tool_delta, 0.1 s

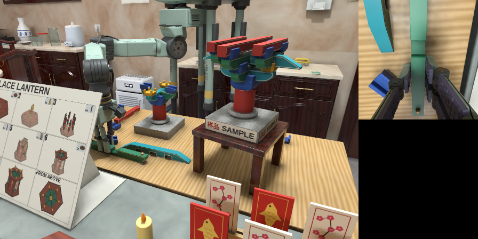R -244 391 717, 0 100 1, -44 0 -90, 19. Base. Camera 421, -1 39 92, 100 2 0

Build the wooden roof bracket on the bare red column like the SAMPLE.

R500500478500500500491
